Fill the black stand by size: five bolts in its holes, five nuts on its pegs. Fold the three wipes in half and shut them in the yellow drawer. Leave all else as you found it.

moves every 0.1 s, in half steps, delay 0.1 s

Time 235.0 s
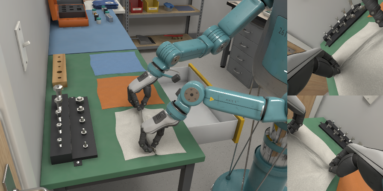C532 R500642457500600500403500475000t515536624i521547625m504545625e576597514 L511648411500600500597500525000t516456624i521442625m504444625e604597394

R498482499t502519493i498487494m501495497 L500478500
R500482500t502518493 L500478500499500497500
R500482500i499487494 L501476498
R500482500t502517494 L500474500
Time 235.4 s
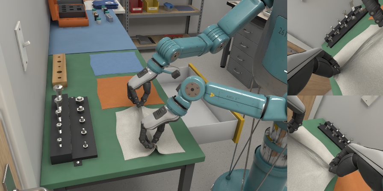C532 R499637457500600500403500475000t516536624i522547625m505546625e575596514 L511643411501600500597499525000t516456624i521442625m504444625e604596393

R500480500i497488495m500495497 L501474498
R500478500i497489495 L501474498
R499476502t501516494 L500472500
R499476502 L500472500
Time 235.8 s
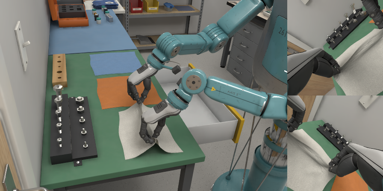C532 R499633457500600500403500475000t515536624i522547625m505546625e574596515 L511638411501600500597499525000t516456624i521442625m504444625e603595392

R500476500 L500470500
R500478500m500495498 L503470499
R500476500 L502470501
R499476502 L502472501
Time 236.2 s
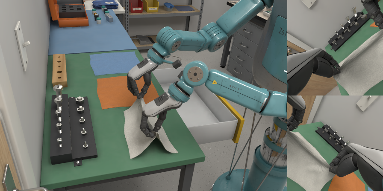C532 R499628457500600500403500475000t515536624i521547625m504545625e573595515 L511631411501600500597499525000t516456624i521442625m504444625e602594391

R499478502 L502472501
R500478500 L503472499
R500478500t502516495 L501474498
R500480500 L500474500
